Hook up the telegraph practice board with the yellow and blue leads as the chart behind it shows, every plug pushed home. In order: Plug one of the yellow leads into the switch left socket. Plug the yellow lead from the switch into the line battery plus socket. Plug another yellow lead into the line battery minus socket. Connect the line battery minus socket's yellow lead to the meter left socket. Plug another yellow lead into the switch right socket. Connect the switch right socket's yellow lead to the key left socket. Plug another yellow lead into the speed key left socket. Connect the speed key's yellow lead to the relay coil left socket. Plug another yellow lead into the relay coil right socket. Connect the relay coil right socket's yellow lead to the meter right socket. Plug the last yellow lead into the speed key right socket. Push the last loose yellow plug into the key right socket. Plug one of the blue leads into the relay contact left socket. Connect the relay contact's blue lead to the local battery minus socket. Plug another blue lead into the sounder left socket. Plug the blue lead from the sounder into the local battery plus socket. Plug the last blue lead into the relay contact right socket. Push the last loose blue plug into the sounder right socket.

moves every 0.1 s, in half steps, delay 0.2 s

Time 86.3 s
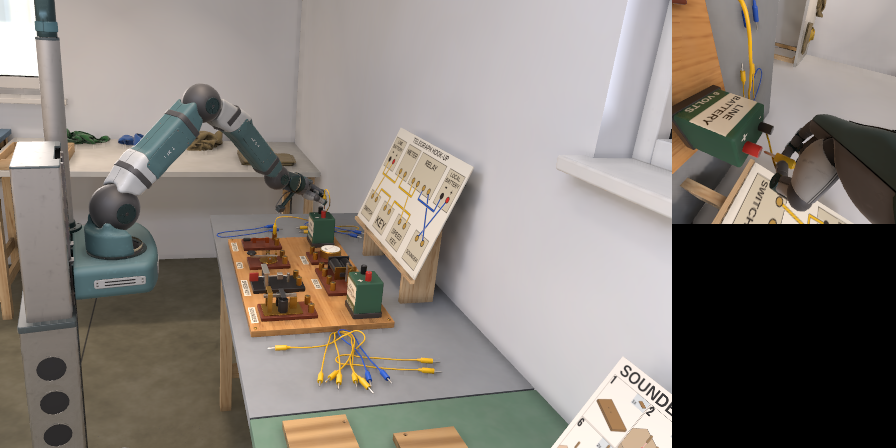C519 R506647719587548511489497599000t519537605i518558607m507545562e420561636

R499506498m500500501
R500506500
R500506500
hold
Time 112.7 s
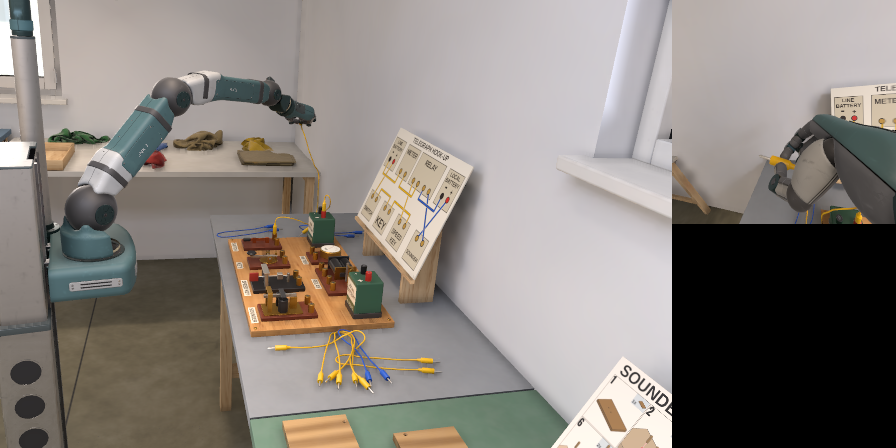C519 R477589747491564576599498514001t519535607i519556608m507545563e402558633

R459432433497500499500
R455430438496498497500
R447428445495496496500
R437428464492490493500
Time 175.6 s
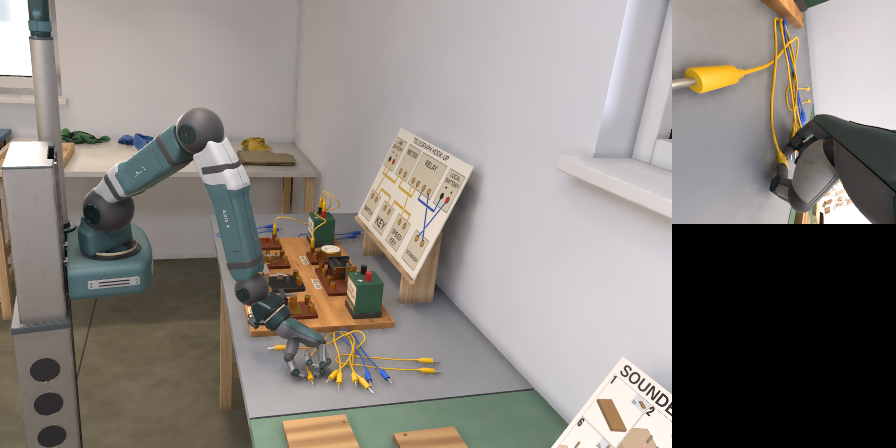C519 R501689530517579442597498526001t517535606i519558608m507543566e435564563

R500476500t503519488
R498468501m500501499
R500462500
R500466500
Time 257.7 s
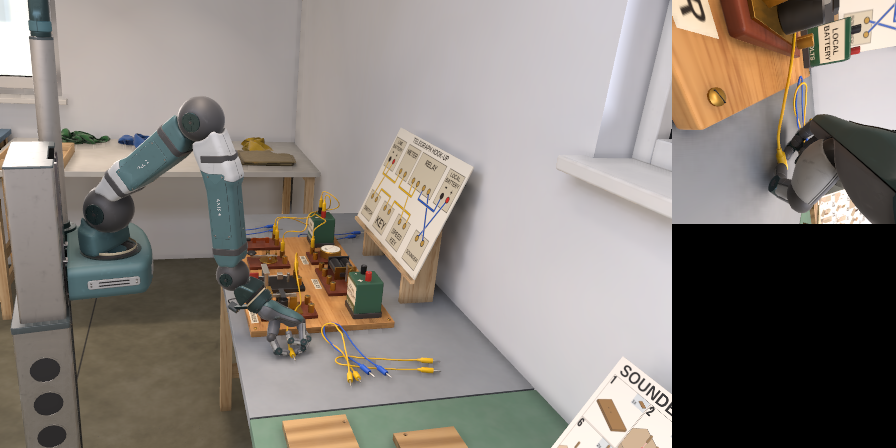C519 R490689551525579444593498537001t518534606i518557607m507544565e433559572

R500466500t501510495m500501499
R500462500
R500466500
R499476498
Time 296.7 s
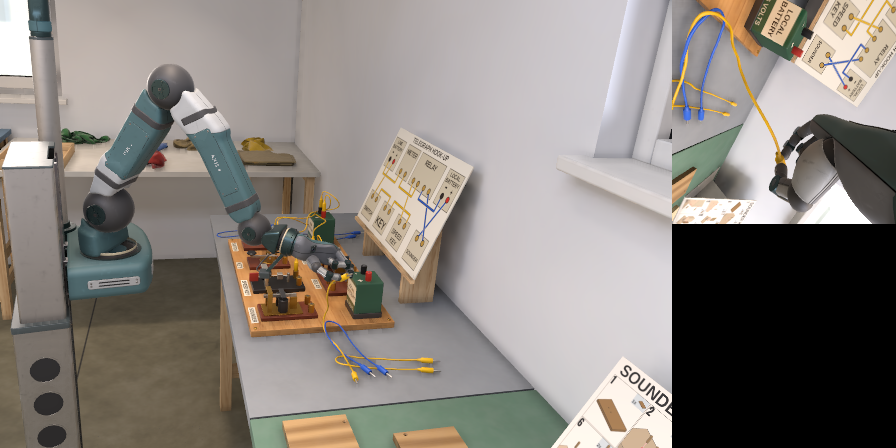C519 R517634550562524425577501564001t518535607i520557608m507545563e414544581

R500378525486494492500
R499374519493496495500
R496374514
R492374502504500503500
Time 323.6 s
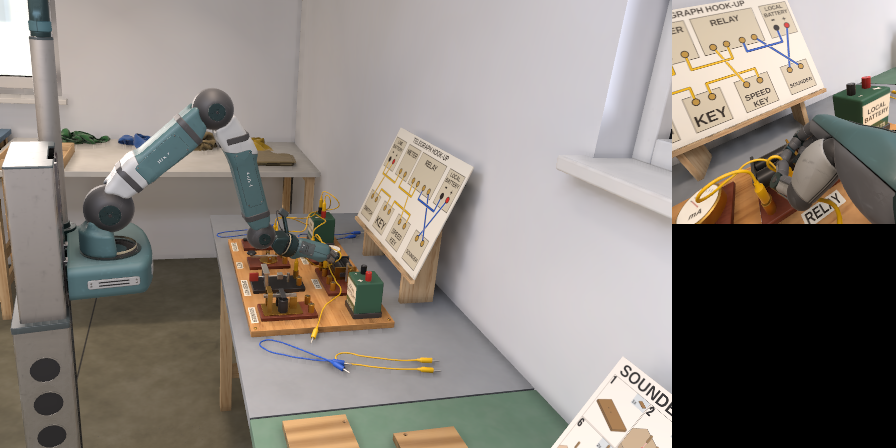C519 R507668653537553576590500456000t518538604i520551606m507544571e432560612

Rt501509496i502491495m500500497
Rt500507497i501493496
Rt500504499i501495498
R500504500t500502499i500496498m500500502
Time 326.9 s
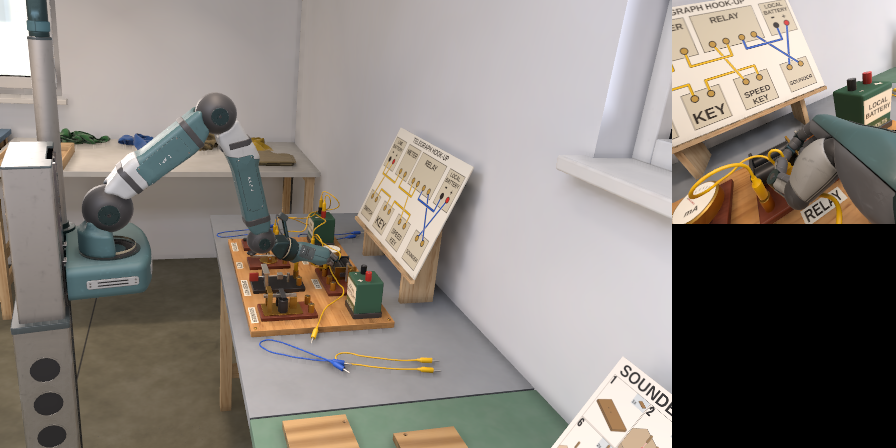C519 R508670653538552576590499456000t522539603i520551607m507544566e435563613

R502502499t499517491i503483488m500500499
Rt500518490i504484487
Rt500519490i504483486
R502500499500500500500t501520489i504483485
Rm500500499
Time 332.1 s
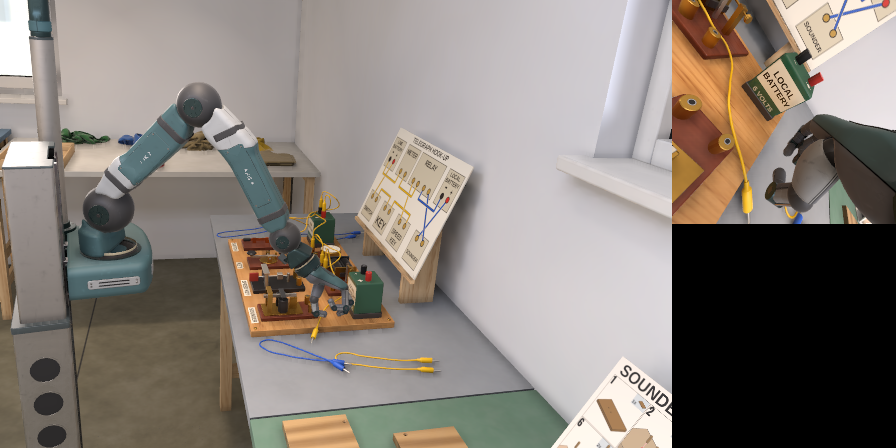C519 R512678578508597475597498524012t517528606i517566608m506543574e430554585

hold
hold
hold
B493500501
B481500501
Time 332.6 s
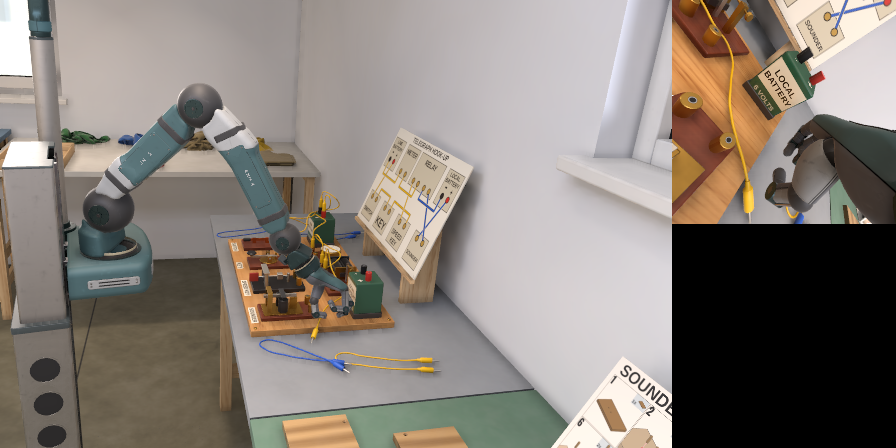C519 R512678578508597475597498524012t517528606i517566608m506543574e430554584

B473500500
R496496497 B476500500
B487500500
hold
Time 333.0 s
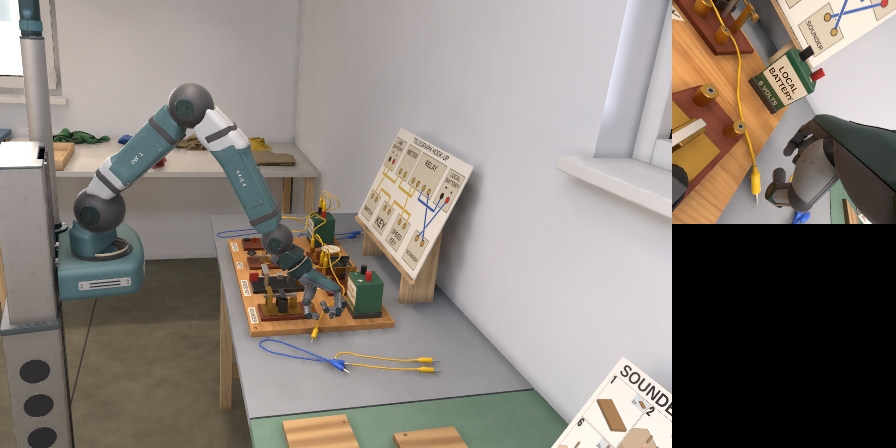C519 R505678575508597475597498524012t517528606i517566608m506543574e424554582

hold
hold
hold
hold
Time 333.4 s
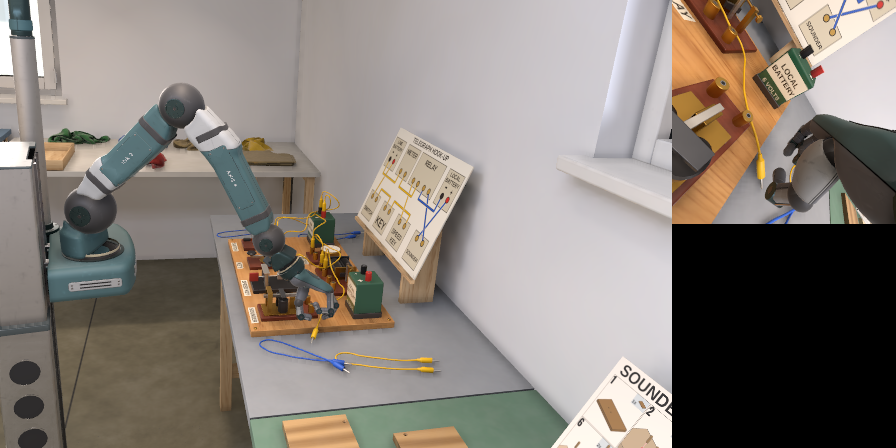C519 R503678574508597475597498524012t517528606i517566608m506543574e421554581

hold
hold
hold
hold
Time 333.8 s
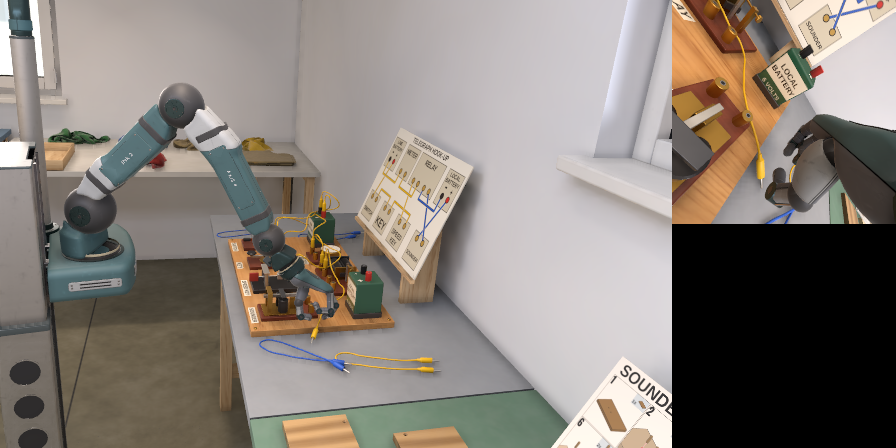C519 R502678574508597475597498524012t517528606i517566608m506543574e421554581

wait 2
R501514497507510501500t500496500i500504500
R503530496515520503500
R504544495517522502500
R503548494516520500500
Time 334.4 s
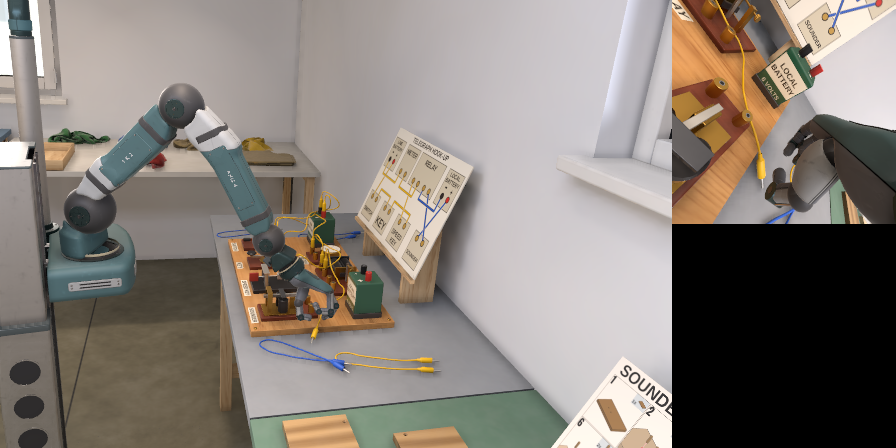C519 R502679574507597477598497521013t517527606i517567608m506543574e422555580

R501538497510512501500
R500524500
R500514500
R500510500
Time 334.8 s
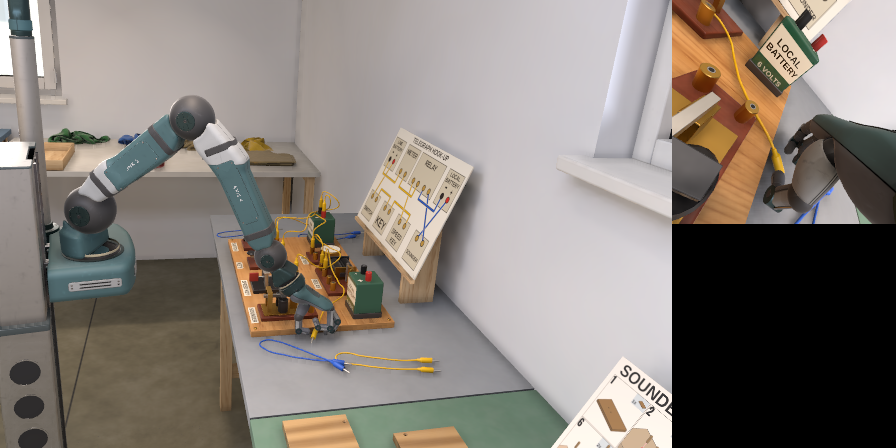C519 R503688573503599487600498507018t517524606i517570608m506544574e428561579

hold
R500502500
hold
hold
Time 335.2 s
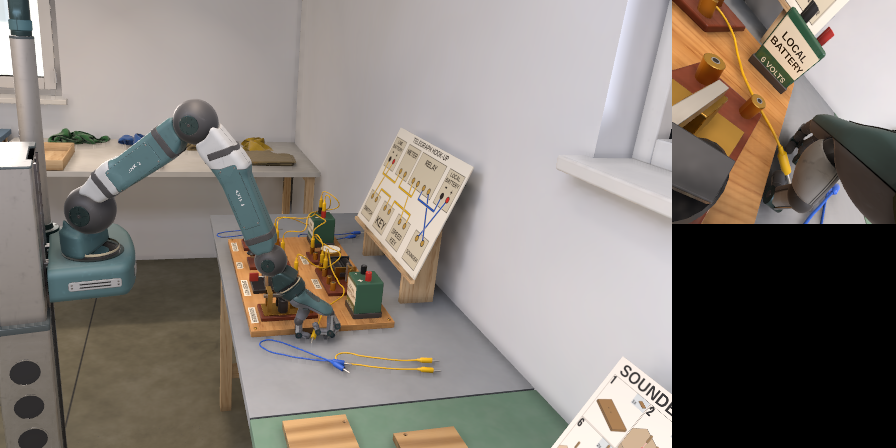C519 R503691573503599487600498507018t517524606i517570608m506544574e429562579

R500500500500500500500t500510500i501490500
Rt500509497i501491497m500500499
Rt501516494i502485493m500500497
Rt502516492i503486491
Rt502515494i502488494m500500497
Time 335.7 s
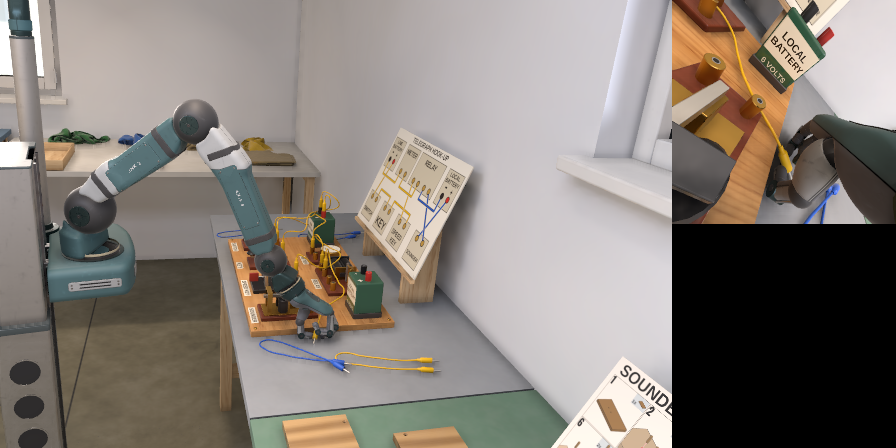C519 R503691573503599487600498507005t517532605i518562606m506543573e429562579

Rt502512495m501500497
Rt502512495i502487495m501500497
Rt501509496i502489496m500500497
Rt501505498i501493498m500500497
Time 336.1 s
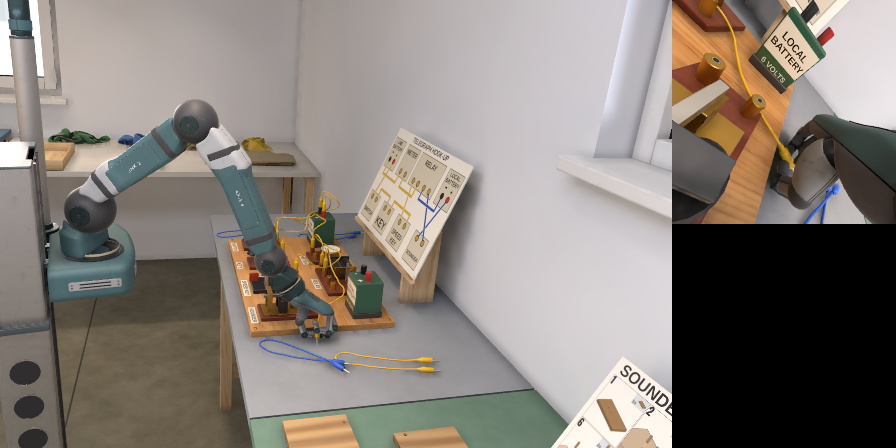C519 R503691573503599487600498507000t518538604i519559604m506543569e429562579

Rt501501499i498497499m500500497
Rt501500500i499499500m500500497
Rt500499500i499500500
Rt500499500i499501500m500501499
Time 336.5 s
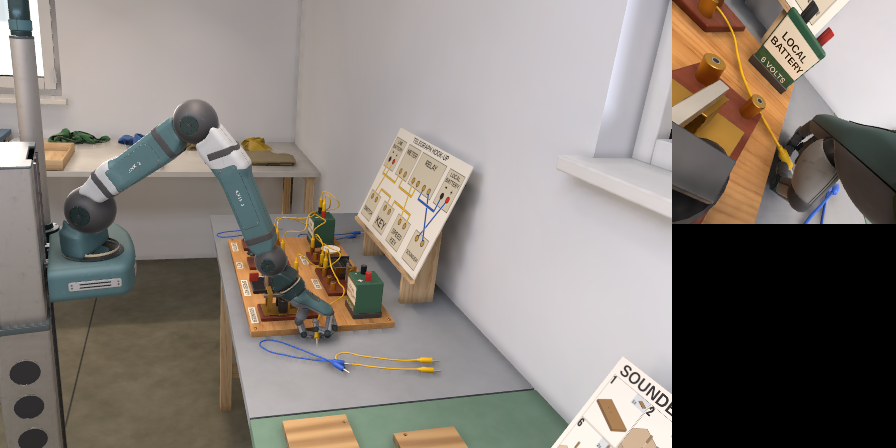C519 R503691573503599487600498507000t518536605i519559606m507544565e429562579

Ri500499500m500501501
Rt500501500m500500502
Rt500502500i500498500m500500503
hold
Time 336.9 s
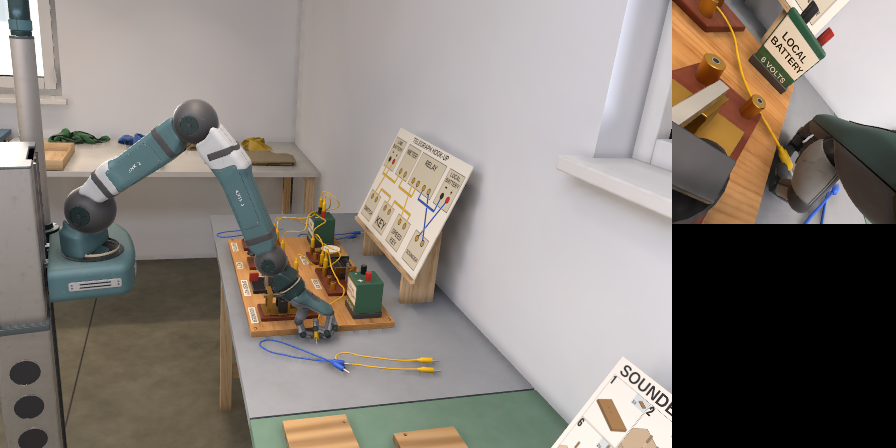C519 R503691573503599487600498507002t518535605i518559606m507544564e429562579

hold
Rt500502499i500498499
Rt500503499m500500499
Ri500497499
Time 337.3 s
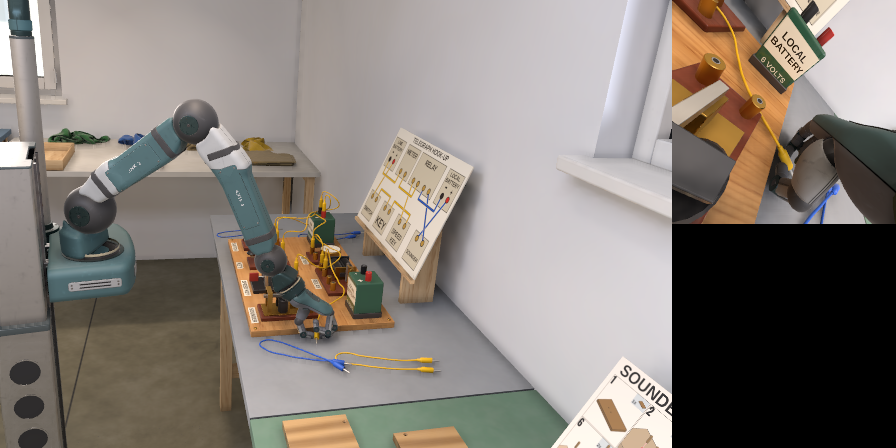C519 R503691573503599487600498507002t518535605i518559607m507544567e429562579

Rm500500498
hold
hold
R502484492500502500500
R507472483500504500500
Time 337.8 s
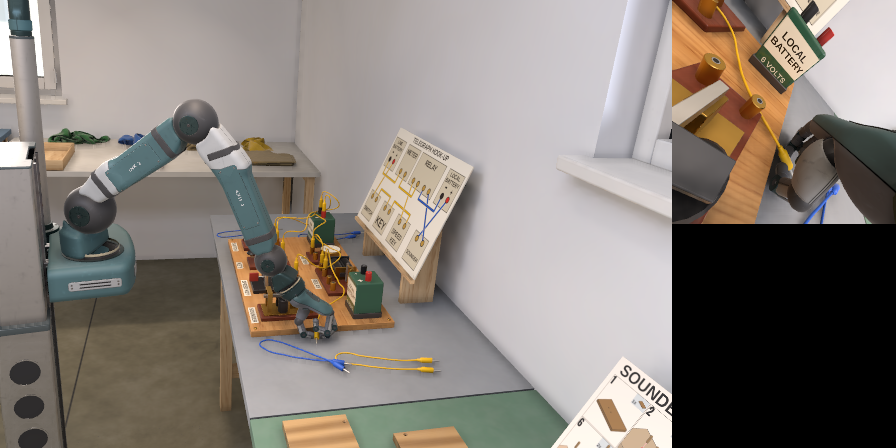C519 R503691573503599487600498507001t518536605i518559607m507544565e429562579

R512480464500508500500
R518496449500510500500
R515512460500508500500
R507518480
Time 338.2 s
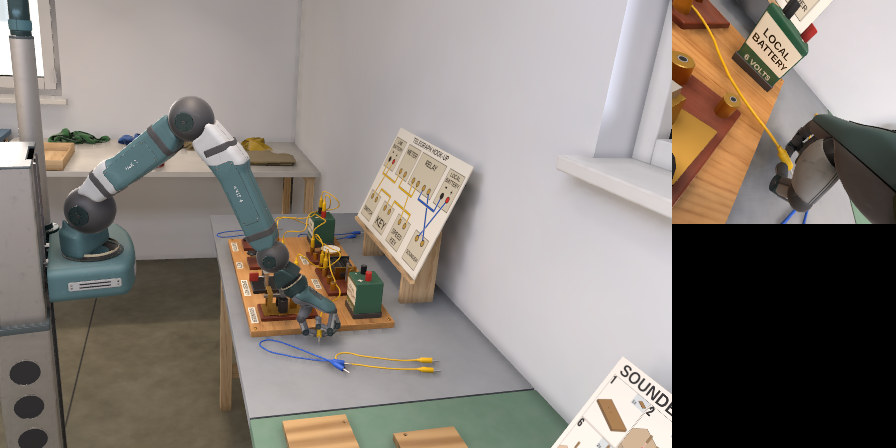C519 R505687568503599487600498503001t518536605i518559607m507544565e427561577

R502514492
R501510497
hold
hold
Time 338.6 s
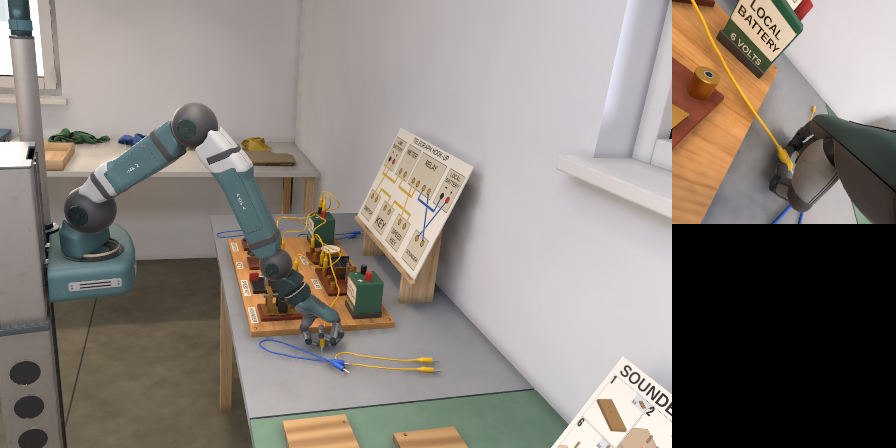C519 R507690564502599487600497500001t518536605i518559607m507544565e430564575

hold
Rt500501500i500499500
R500502500t500501500i500499500
Rt500499500i500501500
hold
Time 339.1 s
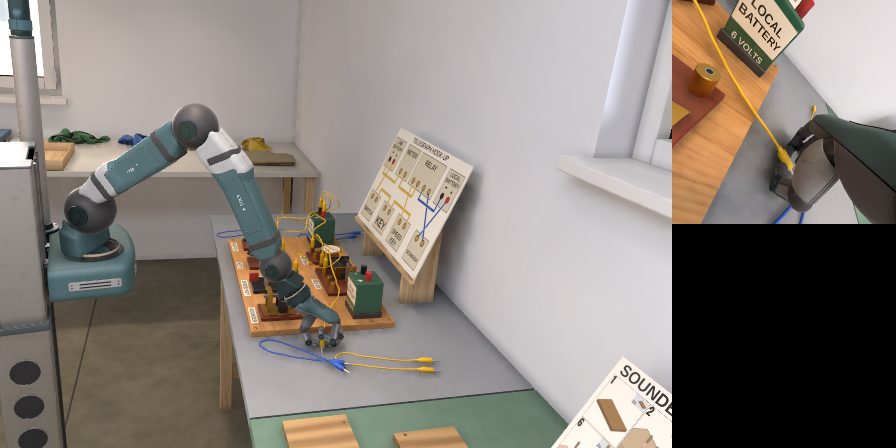C519 R507690564503599487600497500001t518535606i518559607m507544565e430564574

R501500502496492500500i500500499
R504500503484480500500t500501500
R507500501478472498500i500499500
R507500501475470496500
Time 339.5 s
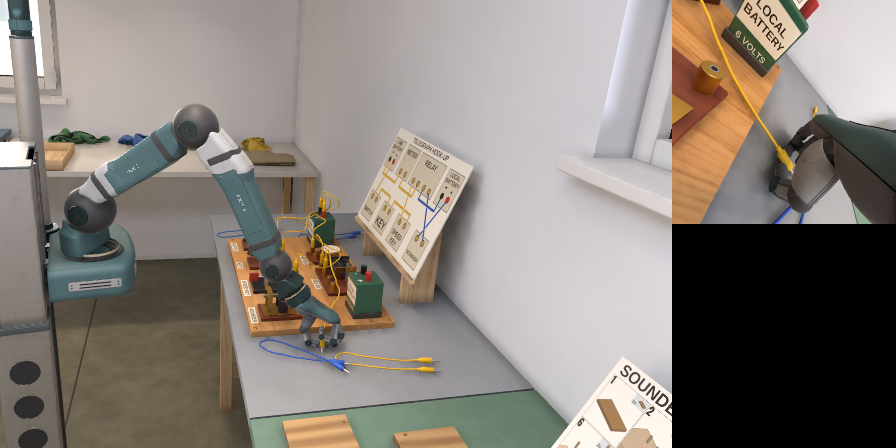C519 R507691564503599484600498505003t518534606i518560607m507544565e430564575

R506500503475470496500t500501499
R506500503474472494500
R506502503475472491500i500499499
R506502503474472489500
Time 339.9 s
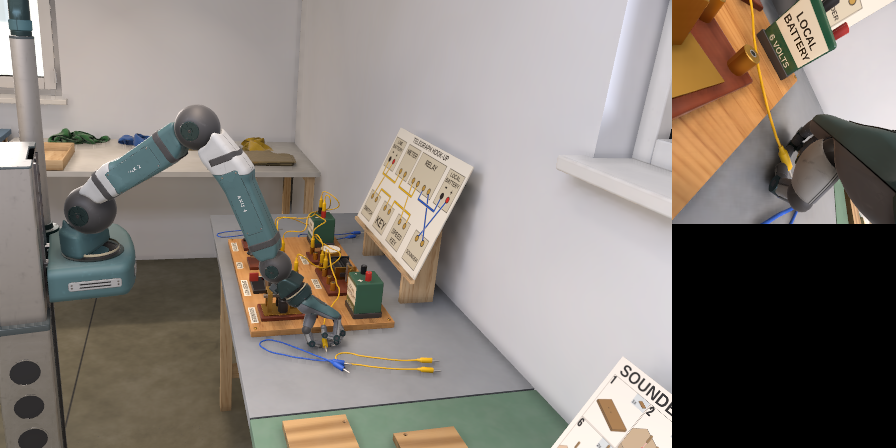C519 R509690563512594467596498527002t518535606i518560607m507544565e431565576

R505500504474474489500
R505500504473476488500i500499500
R504500503478482489500
R500500500490492494500i500498500
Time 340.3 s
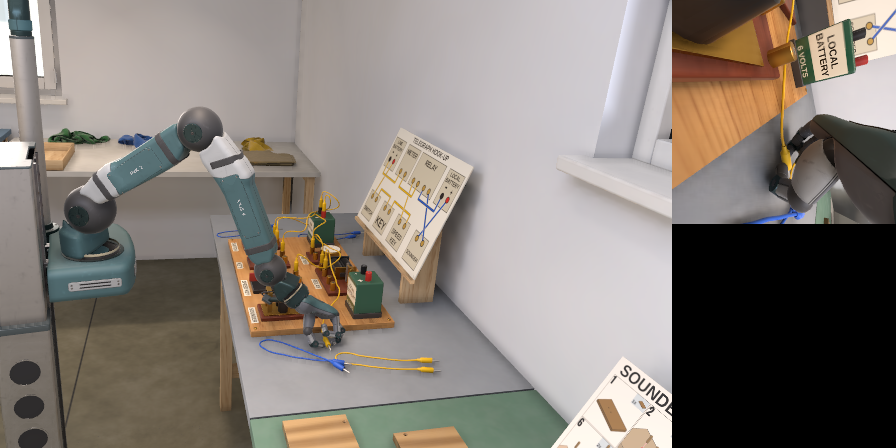C519 R511690564527584453588498547002t518535605i518560607m507544565e432566577

hold
hold
R501500502t500499500i500500499
R499498503
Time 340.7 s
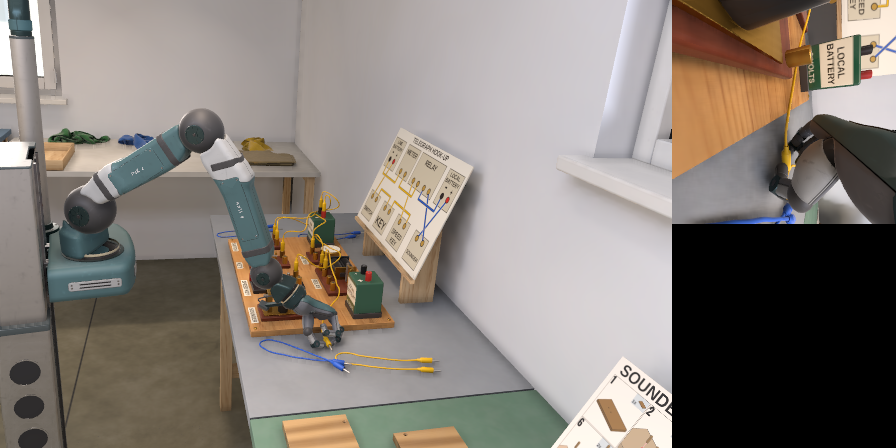C519 R511690564533579449585498552002t518535605i518559607m507544565e433567577

Ri500501499
hold
hold
hold
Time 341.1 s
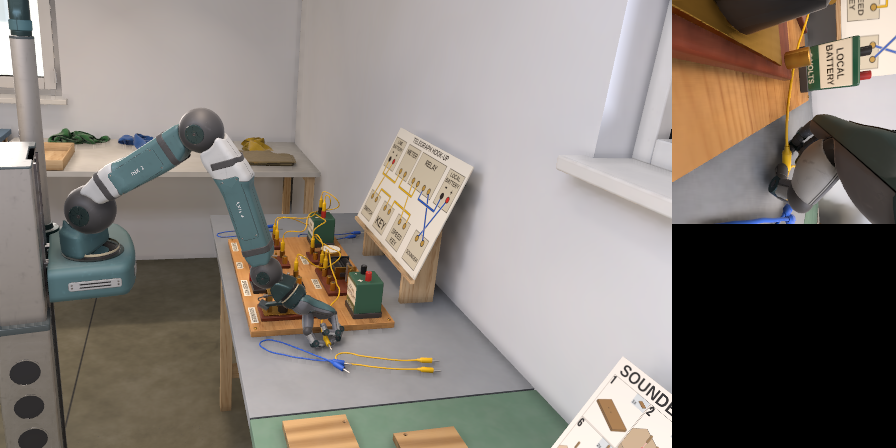C519 R511690564533579449585498552003t518534605i518560606m507544565e433567577

Rt500504501i500497501m500499510
hold
Rt500500501i500501501
Rt501505497i501495497m500501500
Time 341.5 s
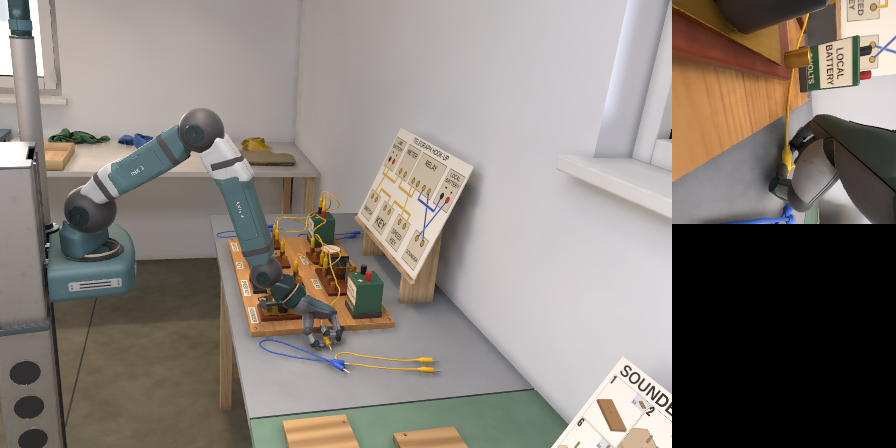C519 R511690564533579449585498552001t518535606i518560607m507543570e433567577

Rt501511493i502490493m500500497
Rt502514491i503487492
Rt501512493i502489494m500500497
Rt502511495i501489495m500500497
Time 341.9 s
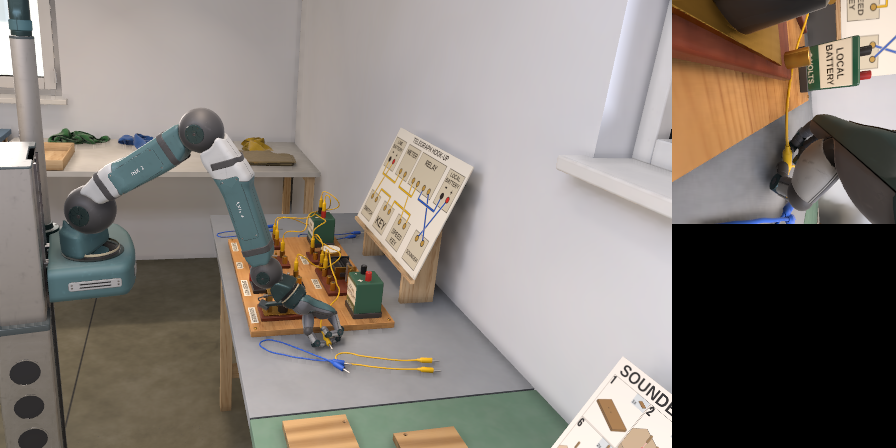C519 R511690564533579449585498552000t518538605i519558606m507543572e433567577

Ri499493497m500500497
Rt501506498i500494497m500500497
Ri500494497
Rt501507497i502493496m500501497
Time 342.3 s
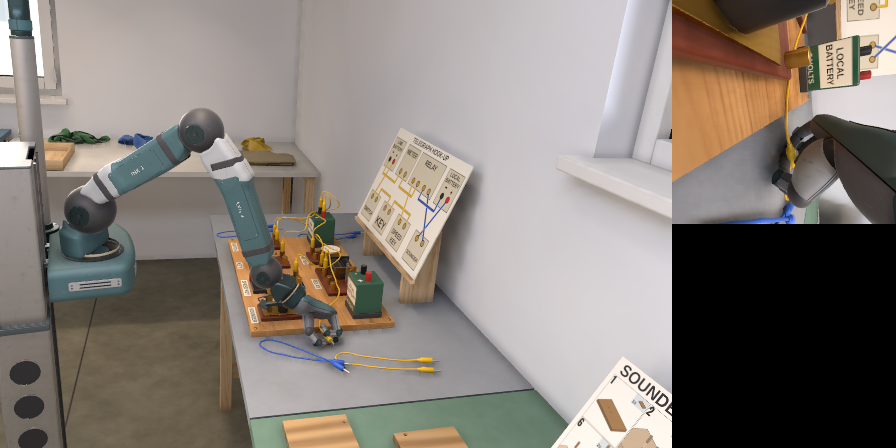C519 R511690564533579449585498552000t519543603i520554605m507544567e433567577

R500496500t501509495i502491495
R500492500t501510494i501490494
R498486501t501511494i501489494
R498478501t502512493
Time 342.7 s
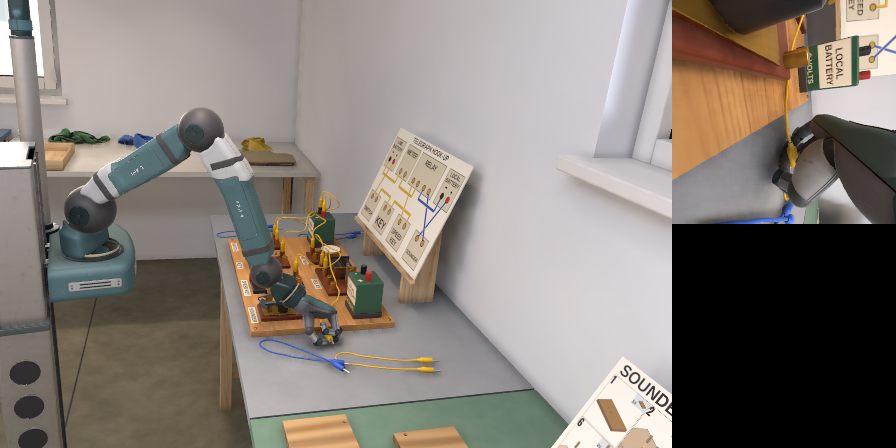C519 R511689564533579449585498552000t518543604i519553606m507545563e432566577

R500470500i502488493
R500464500t503513492i503487492
R500464500
R500470500t502514491i502486491
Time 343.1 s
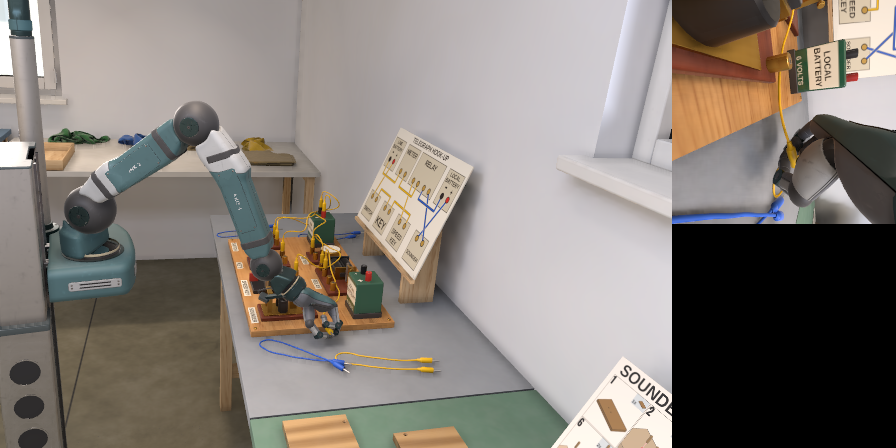C519 R511684564533579449585498552000t518543605i520553607m507545563e430563578

R500482500t503515491
R500492500t503515490i503486490
Rt503516490i503485490
Rt503516489i503484489
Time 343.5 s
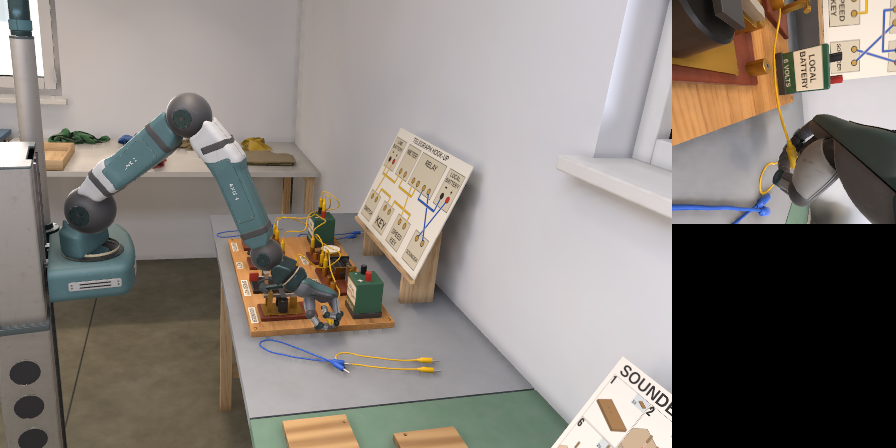C519 R511678564533579449585498552000t518543605i520553607m507545563e426559578

hold
hold
R502494499t502508494i502491493m500500502
R503488496t501495499i500504498m500499507
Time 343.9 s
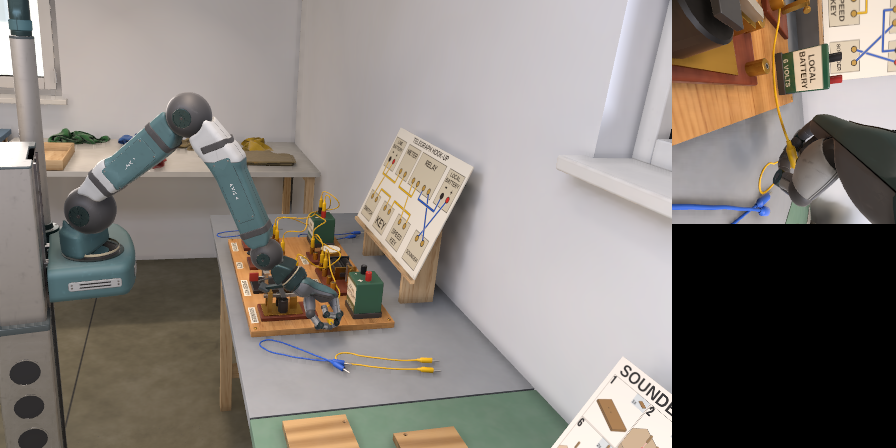C519 R511678564533579449585498552000t517543605i519553607m507545563e426559578

R501490497t500486502i498512500m500500507
R502494499t500485503i498512501m500499505
R500496500i498509501m499500504
Rt500496500i499504499m499500505
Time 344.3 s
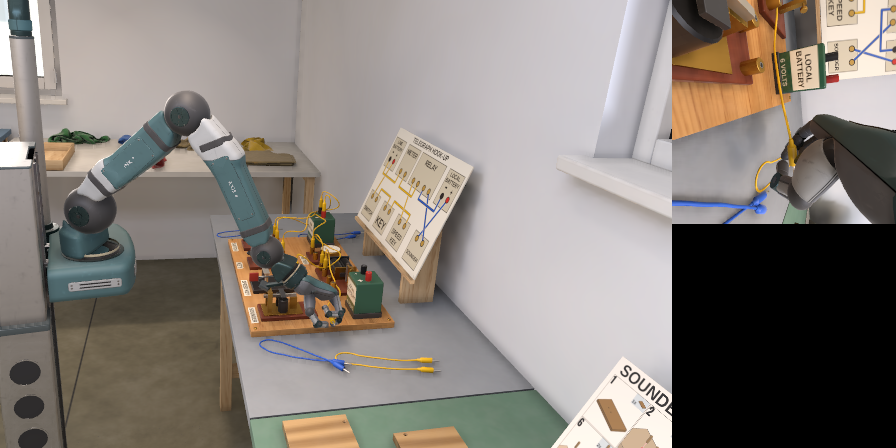C519 R511677564533579449585498552003t518535606i518561608m507544568e425558578

Rm499500505
Rm500501506
Rm500501506
Ri501497498m500501506
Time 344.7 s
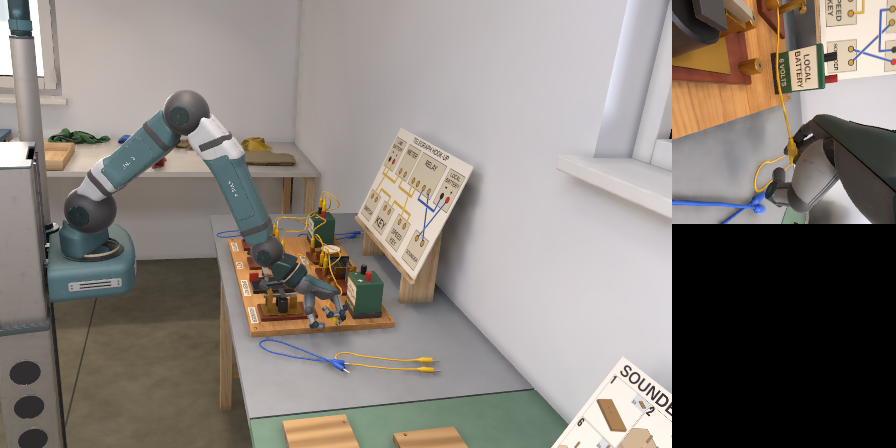C519 R511676564533579449585498552013t518528607i517569609m506543573e424558578

Ri501495497
Ri501494497
Ri501493496
Ri501493496m500501502
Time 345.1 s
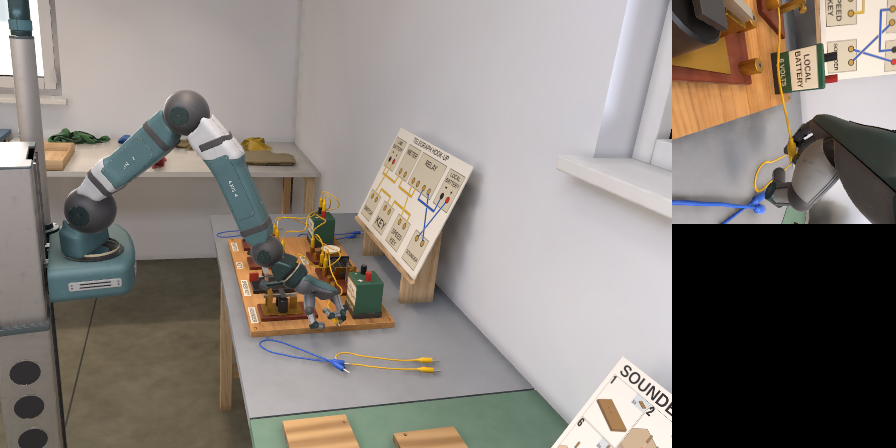C519 R511676564533579449585498552014t518528607i517570609m506543576e424558578

Ri501493496
Ri500493496m500501502
Ri500493496m500501502
Rm500502502
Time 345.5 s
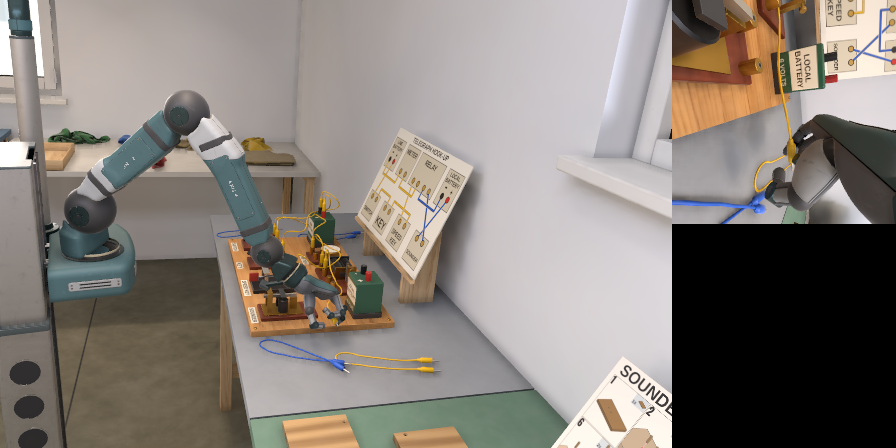C519 R511676564533579449585498552012t518528607i518567609m506543575e424558578

Ri501494496m500502502
hold
Ri501495496
Rm499501503
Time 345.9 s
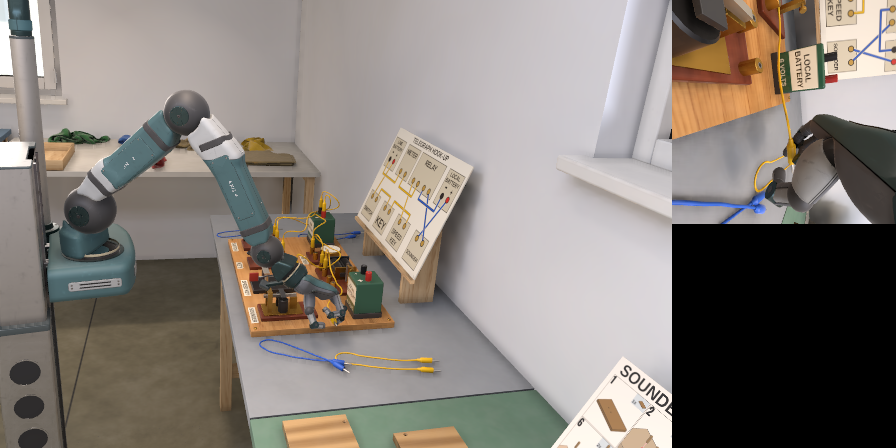C519 R511676564533579449585498552011t518528607i517565608m507543574e424558578

R499502498
R491512491500502500500
R481526485
R473534480500504500500i500496496
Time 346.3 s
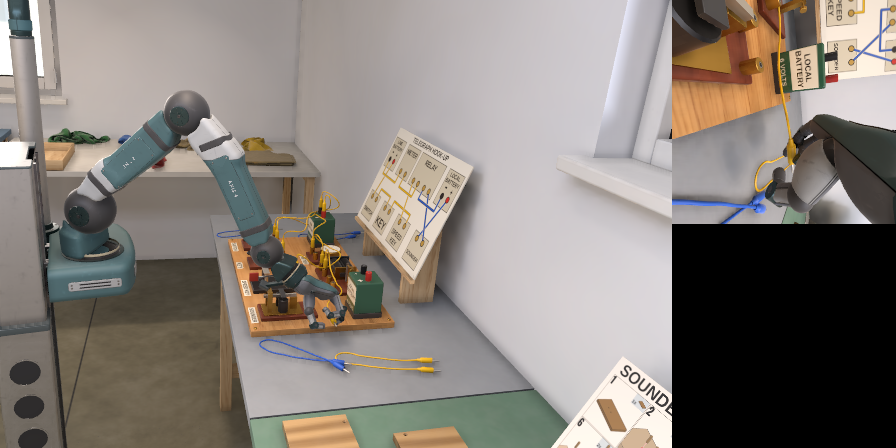C519 R511677563533579449585498552011t518528607i518565608m506543574e425558578

R471536480500504500500
R478526485500504500500
R488514491m500502504
R495506496
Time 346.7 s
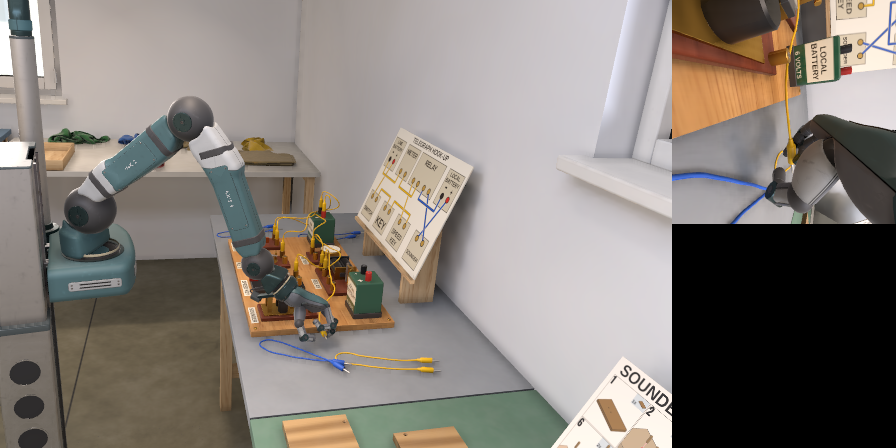C519 R505684559532579448587498549011t518528607i517565607m506543573e427560576

hold
hold
hold
Rt499491501i499505497
Rt498489501i498510497
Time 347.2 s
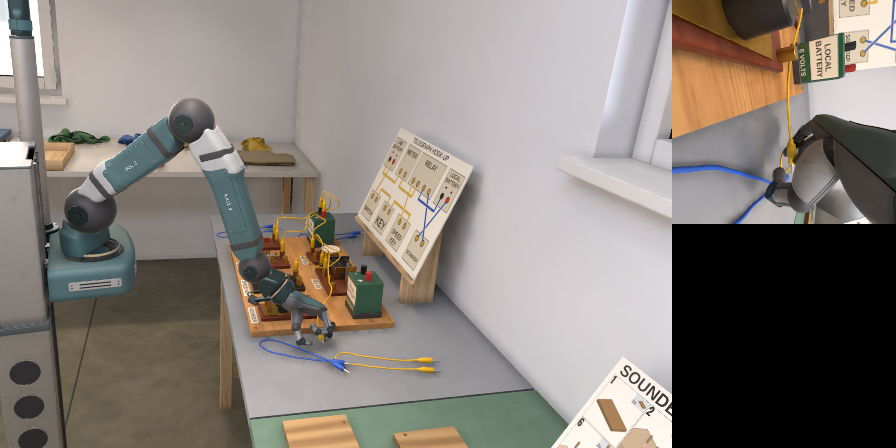C519 R504685559531579447587498549011t518528607i517565607m506543574e428561575

Rt498490500i497511497m500501504
Ri499507502m500500499
Rm500499497
Rt500499500
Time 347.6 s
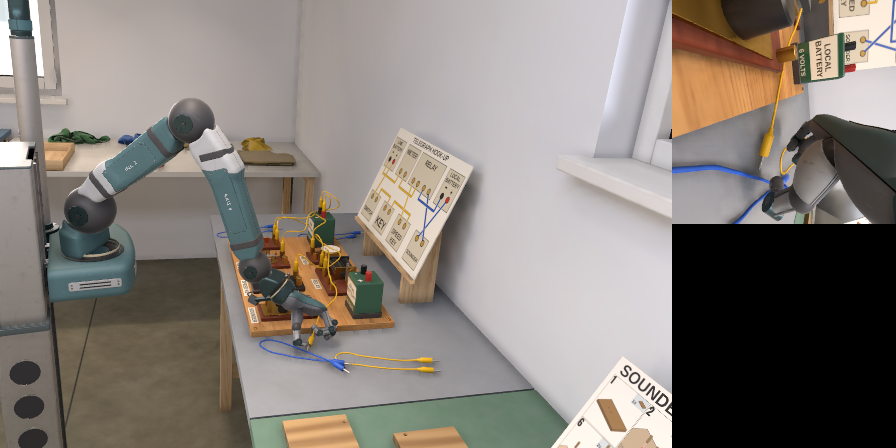C519 R504685559531579447587498549028t516517607i516576605m506545578e428561575

Ri500500501
hold
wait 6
R500484500
R501466502
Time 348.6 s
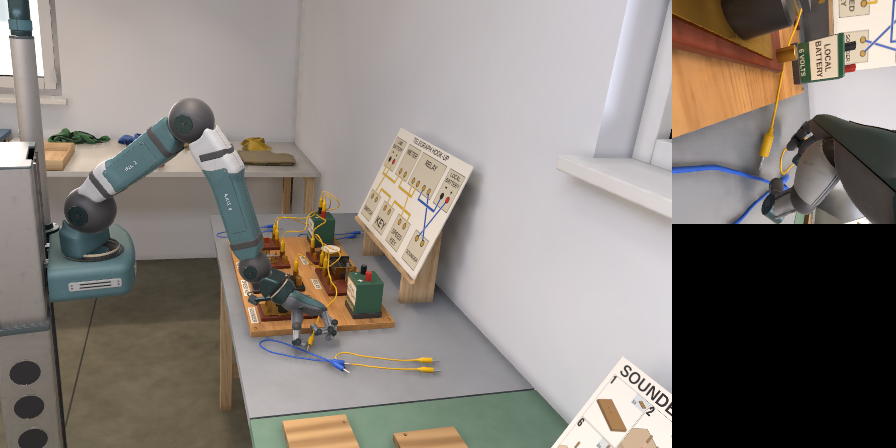C519 R504685559531579447587498549030t516516607i516578608m506544574e428561575

R503456510506502503500
R508458519512504505500
R511476521512504505500
R512494518510504506500
